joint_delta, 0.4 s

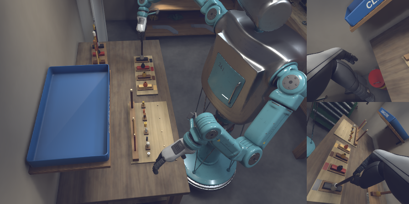R joints 37 101 -72 73 158 -61 -108, 281 -601 190, 2 1 -100, 63 78 2, 0, tips 15 34 125, 16 54 126, 7 45 62. L joints 43 17 -10 108 18 -106 15, 537 247 293, 0 0 -100, -100 0 0, 96, tips 15 12 123, 21 -106 124, 4 -106 125. Torso joints 395. Base. Camera 782 552 1104, -30 -56 -77, -90 43 4

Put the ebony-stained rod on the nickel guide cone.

R499495497496502502496500t503517494i503483493m500500500 B500500500
